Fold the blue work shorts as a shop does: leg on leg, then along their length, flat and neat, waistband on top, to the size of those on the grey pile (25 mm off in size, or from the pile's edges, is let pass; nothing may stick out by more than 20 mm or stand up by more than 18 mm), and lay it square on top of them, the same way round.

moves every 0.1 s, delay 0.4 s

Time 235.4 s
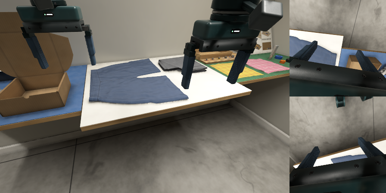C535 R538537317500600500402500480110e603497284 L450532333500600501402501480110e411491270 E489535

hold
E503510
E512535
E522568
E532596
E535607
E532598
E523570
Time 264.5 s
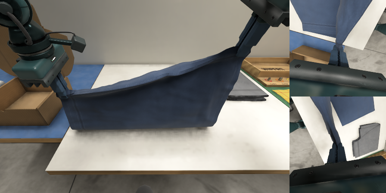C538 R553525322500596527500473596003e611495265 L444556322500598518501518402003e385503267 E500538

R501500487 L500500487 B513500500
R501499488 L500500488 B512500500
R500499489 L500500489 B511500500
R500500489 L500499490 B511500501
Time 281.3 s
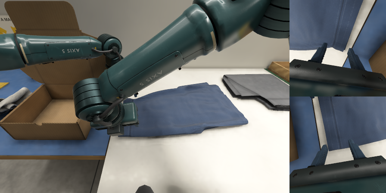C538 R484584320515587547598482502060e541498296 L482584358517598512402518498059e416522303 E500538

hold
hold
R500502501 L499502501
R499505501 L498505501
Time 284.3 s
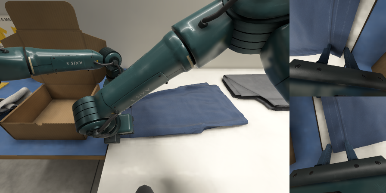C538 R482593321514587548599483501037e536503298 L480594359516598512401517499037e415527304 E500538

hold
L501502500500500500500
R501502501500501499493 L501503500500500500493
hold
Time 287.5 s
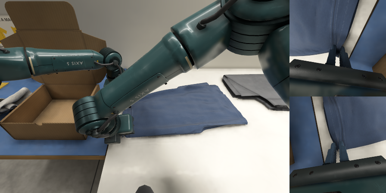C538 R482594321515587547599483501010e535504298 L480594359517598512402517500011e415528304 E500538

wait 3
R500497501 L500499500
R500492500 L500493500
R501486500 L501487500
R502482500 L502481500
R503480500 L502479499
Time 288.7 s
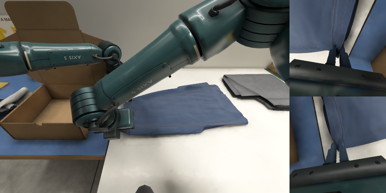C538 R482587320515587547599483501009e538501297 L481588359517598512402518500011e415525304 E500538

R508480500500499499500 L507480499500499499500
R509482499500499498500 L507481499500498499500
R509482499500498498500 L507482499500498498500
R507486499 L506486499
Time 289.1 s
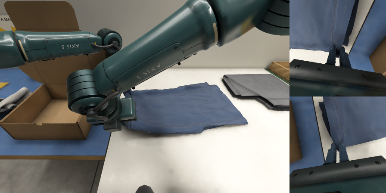C538 R485578320515587547598482501009e542496295 L483579358518598512402518499011e416522303 E500538

R505491500 L504491500500499499500
R503495500 L502495500
hold
hold
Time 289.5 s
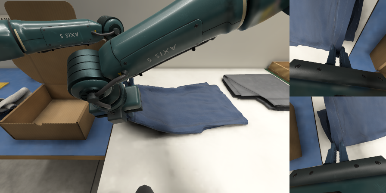C538 R488570320516587547598480504009e547492293 L486571358520597513402520496011e418518303 E500538

hold
R498503500 L499503500501501500500
R495507500 L497507500501501501500
R492512500501501500500 L494511501500501501500
R491514501501501501500 L493514501500502501500e497502500
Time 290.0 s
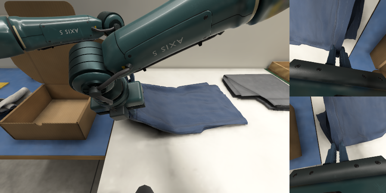C538 R489568319516587547598480504009e549491292 L487569358520597513402521496011e418517303 E500538

R491516501500501502500 L492517501500502502500
R492517500 L493517501
R492518500500501501500 L493518501
R492518500 L494518501500501501500
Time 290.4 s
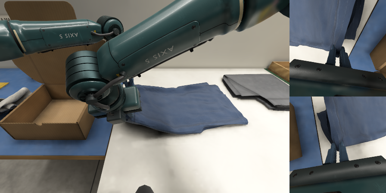C538 R487572320516586548598480503009e547493293 L485572358519597513402520498011e417518303 E500538

R494518501500501501500 L495518501
R496518501 L496518500
R496518501e490507501 L496517501
R497517501 L496517501
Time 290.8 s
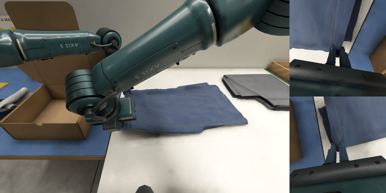C538 R483580320516587547598482501009e542496295 L482580358518598513402518499011e416521303 E500538

R498513500 L497514501
R499509500 L499509501
R499505500 L500505500
hold
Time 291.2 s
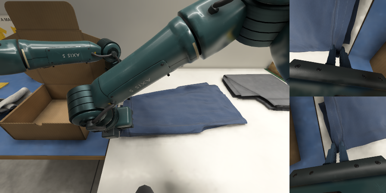C538 R481588320515587547598482501009e537500296 L480588359517598513401517500011e415524303 E500538

hold
hold
R500499497 L499499497
R500499494 L498499494499499500500
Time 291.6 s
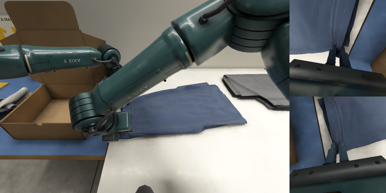C538 R481591321515587547598482500009e535502297 L480591359517598513402517500011e414527304 E500538

R499499492500499500500 L498499492
R499500491 L498500492500499500500
R499500491499499500500 L497500491500499500500
R499500491 L497500491
R499500493500499500500 L498501493500499500500
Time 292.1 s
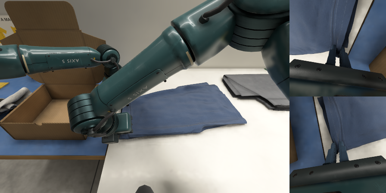C538 R481591319515587547598482501009e535502297 L479591357517598512402517499011e413526303 E500538

R499501494 L499501495
L499500497
hold
hold
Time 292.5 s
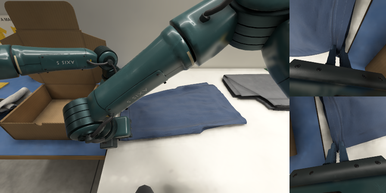C538 R481591315515587547598482502009e535501296 L478591353517598512402517498011e411526302 E500538

hold
L501499500500500500511
L502498500500500500527
L503497500
L502496500500500501529
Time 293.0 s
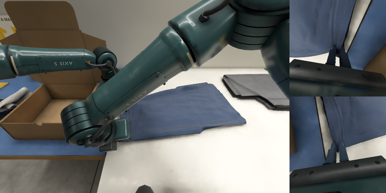C538 R481591314515587547598482503009e534501296 L478591352517598513402517497011e410525301 E500538

L501495500
L501494500500500501527
L501493500500500502500
L501493500500500502500
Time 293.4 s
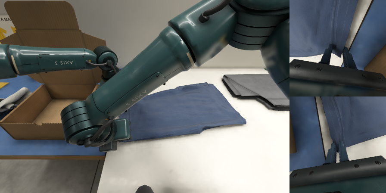C538 R481591314515587547598482503009e534501296 L479591352517598513402517497035e410525301 E500538

L501494500
L500495500
L500497500
hold
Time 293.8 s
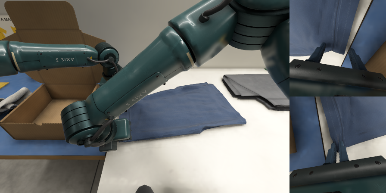C538 R481591314515587547598482503009e534501296 L479588352515598513401515497070e411523302 E500538

hold
L501502500500500502500
L502505499500501503500e507496502
L503508498500501504500
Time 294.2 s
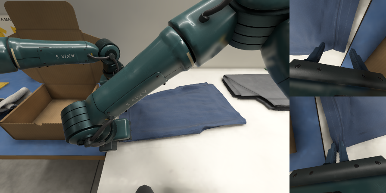C538 R481591314515587547598482503009e534501296 L479586352514598513401514497071e412522302 E500538

L502510498500501505500
L501510499499501504500
L501510500499501502500
L500510500
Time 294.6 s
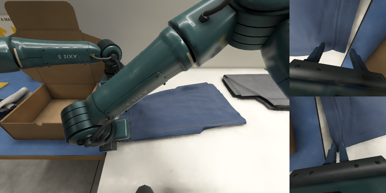C538 R481591314515587547598482503009e534501296 L480587352512599513401512498071e413522302 E500538

L500510500
L500508500
L500506499
hold
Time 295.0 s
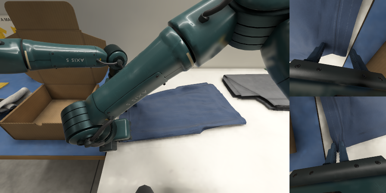C538 R481591314515587547598482503009e534501296 L480591352506599511400507499071e417523304 E500538

L500502499500500500500
hold
hold
L500503500500500501500
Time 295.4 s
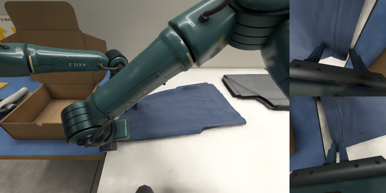C538 R481591314515587547598482503009e534501296 L481594352506599512400507499070e417524304 E500538

L500503500500500502500
L501503500
L502503499499500500494
L504503499
L504503500500500500488
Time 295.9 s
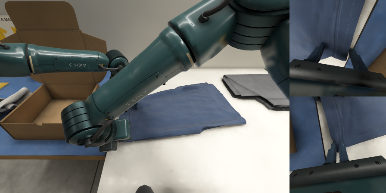C538 R481591314515587547598482503009e534501296 L481594352505599512400505499070e417524304 E500538

L503503500
L503503499500500500491
L503503499
L503503500500500500494
